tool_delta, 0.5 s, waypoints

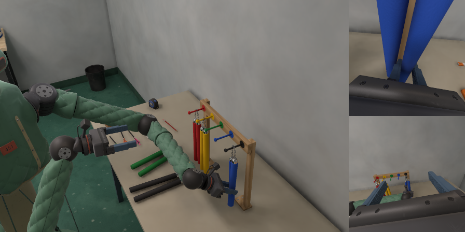R -196 685 904, 93 7 36, 37 -13 -92, 110. L 194 1128 1060, 86 50 14, 16 -1 -99, 27. Camera 1288, -3 56 83, 100 6 0

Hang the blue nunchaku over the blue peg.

R500500499500500500500 L593561354464461458488
